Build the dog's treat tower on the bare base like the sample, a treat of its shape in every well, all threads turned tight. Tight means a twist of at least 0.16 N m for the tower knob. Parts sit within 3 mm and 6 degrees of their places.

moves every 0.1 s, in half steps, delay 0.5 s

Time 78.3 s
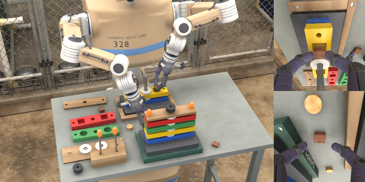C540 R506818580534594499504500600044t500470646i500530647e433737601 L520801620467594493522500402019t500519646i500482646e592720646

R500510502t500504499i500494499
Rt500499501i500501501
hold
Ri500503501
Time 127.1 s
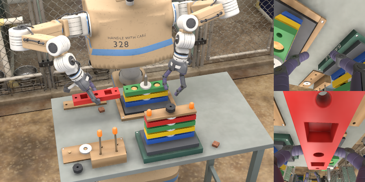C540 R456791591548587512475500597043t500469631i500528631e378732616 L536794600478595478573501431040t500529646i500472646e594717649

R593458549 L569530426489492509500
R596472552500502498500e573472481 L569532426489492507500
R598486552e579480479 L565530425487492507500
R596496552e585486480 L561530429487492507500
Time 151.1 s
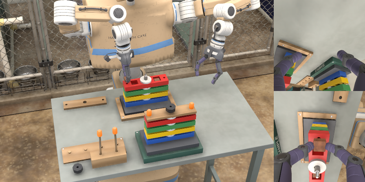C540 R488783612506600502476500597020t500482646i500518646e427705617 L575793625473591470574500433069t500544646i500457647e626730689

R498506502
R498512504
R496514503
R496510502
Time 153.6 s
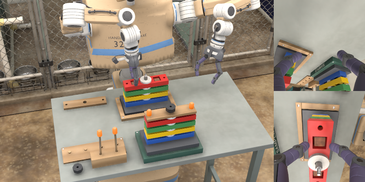C540 R494786613506600502477500597040t500471646i500528646e435707616 L575793625473591470574500433069t500544646i500457647e626730689

R408554513507502475500e360572491
R408560513505502474500e358580509
R410564515505502474500e362588528
R409566517507502475500e365594548
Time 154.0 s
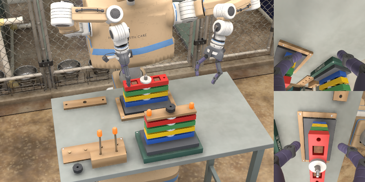C540 R483782611511599502477501597075t500454646i500546646e420706615 L574793625473591470574500433069t500544646i500457647e626730689

R411564518507502475500
R409564517505502474500
R413562516505502476500
R422562513505502478500
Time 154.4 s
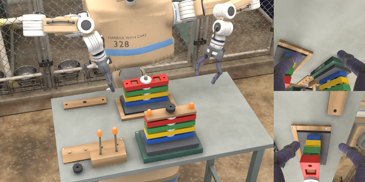C540 R463794613530595506479501598076t500453646i500546646e384724616 L574793625473591470574500433069t500544646i500457647e627730689

R442554509504502482500
R461544505501502488500
R481524504
hold
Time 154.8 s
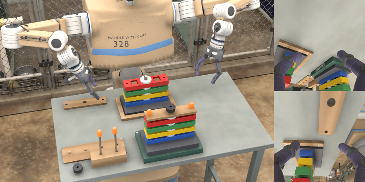C540 R447806616546588509480500598077t500453646i500546646e364739629 L574793625473591470574500433069t500544646i500457647e627730689

R502498502500500500500
hold
hold
hold
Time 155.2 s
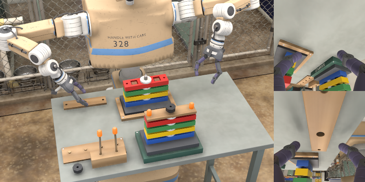C540 R435817618558581511481500598077t500453646i500546646e353751646 L574793625473591470574500433069t500544646i500457647e627730689

hold
hold
R502496502
hold
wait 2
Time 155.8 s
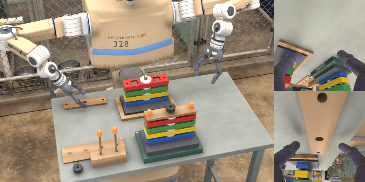C540 R434819618558581511481500598077t500453646i500546646e353752647 L574793625473591470574500433069t500544646i500457647e627729689

R500508502t500512500i500488500
R500518502
R500522502t500512500i500488500
R500520502t500510500i500488500
R502512502t500508498i500489498
R502504502500500502500t500504500i500496500
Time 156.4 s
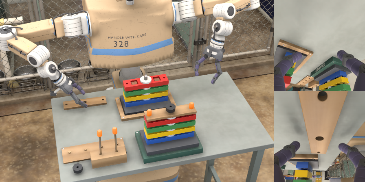C540 R435818618558581511481500598077t500453646i500546646e353752646 L574793625473591470574500433069t500544646i500457647e627729689

Rt500509498i500487497
R500500502500500500500t500521494i500471491
Rt500531488i500456481
hold
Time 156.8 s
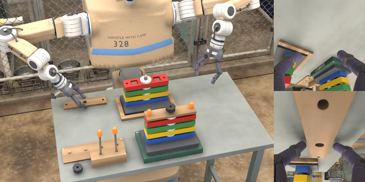C540 R435823618558581511481500598048t500468646i500532647e353752645 L574793625473591470574500433069t500544646i500457647e627729689

hold
R500496502t500529489i500459482
R500478502t500528490i500460483
R500452502i500461484
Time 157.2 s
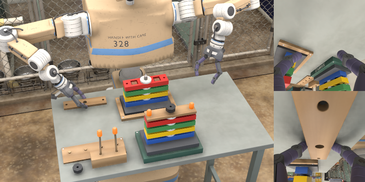C540 R435823618558581511481500598045t500470646i500531646e354752645 L574793625473591470574500433069t500544646i500457647e627730689

R500424502t500527490
R500402502t500526491
R504394502i500462485
R510394501
R534402500500498500500
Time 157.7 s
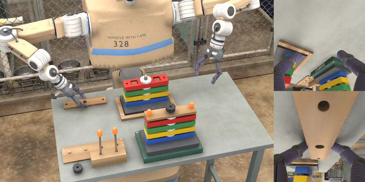C540 R435822618558581511481500598043t500471645i500530646e353752645 L574793625473591470574500433069t500544646i500457647e627730689

R559418499
R585434500e540440436
R601448500500498498500e553434430
R607454501500498498500e567434427
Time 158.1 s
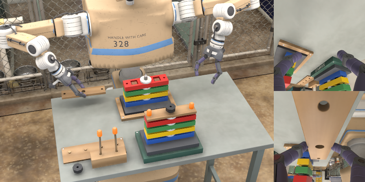C540 R435804618558581511481500598043t500471645i500530646e353749647 L574793625473591470574500433069t500544646i500457647e627730689

R611456499500498498500
R609458499500498498500
R611460499
R613470497
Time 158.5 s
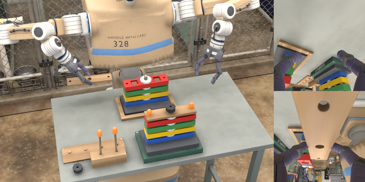C540 R448786618557581511481500598043t500471645i500530646e361737634 L574793625473591470574500433069t500544646i500457647e626730689

R611482497e602464452
R611492497500498498500e606472458
R605500499e601484466
R587506498e586494474
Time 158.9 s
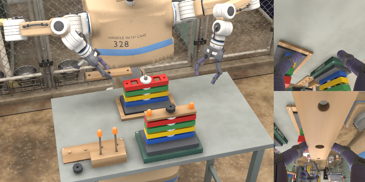C540 R468779618557582512479500598043t500471645i500530646e374727623 L574793625473591470574500433069t500544646i500457647e626730689

R565506498
R532504498
hold
R498498500498500498500
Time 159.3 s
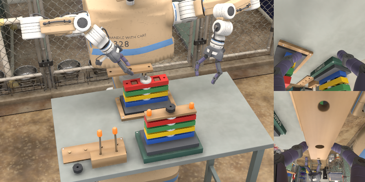C540 R491775617556582513478499598043t500471645i500530646e395718613 L574793625473591470574500433069t500544646i500457647e626730689

hold
R498498502
R498508502
R498518500
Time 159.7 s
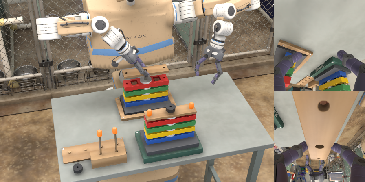C540 R506776617556581514478499597043t500471645i500530646e410717609 L575793625473591470574500433069t500544646i500457647e626730689

R498524500
R498522502
R498522502
R498522502
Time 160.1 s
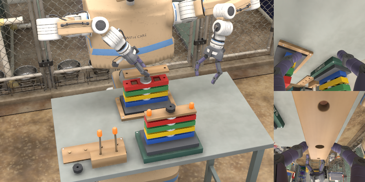C540 R506777616557581513478500597043t500471645i500530646e410718608 L574793625473591470574500433069t500544646i500457647e627730689

R498516502
R498512502
hold
hold
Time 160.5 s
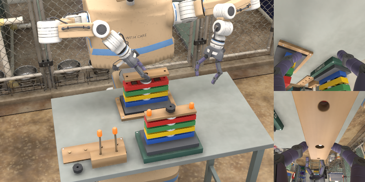C540 R506781616557581513478500597043t500471645i500530646e410720607 L575793625473591470574500433069t500544646i500457647e627730689

hold
R498498502500500500500t500513497i500480495
Rt500501500i500499500
Rt500498500i500502500
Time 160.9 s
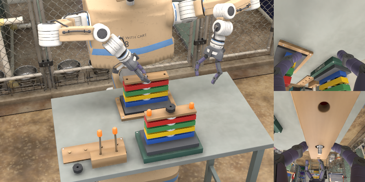C540 R506785616557581513478500597043t500471645i500531646e411722606 L574793625473591470574500433069t500544646i500457647e627730689

Rt500496500i500504500
Rt500491500i500507500
R496496502t500491500i500508500
R484480498t500494500i500505500
R470460494i500502500
R458446485500508500500
R451446472500518502500
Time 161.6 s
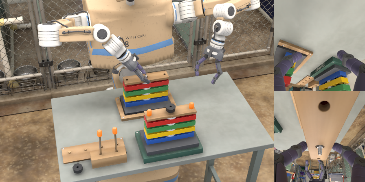C540 R506785616557581513478500597050t500467646i500534646e410723606 L575793625473591470574500433069t500544646i500457647e627730689

R450460448500524502500e455484523
R451476426500530500500e460494517
R452490412500532500500e469504510
R453496406500534502500e477506505
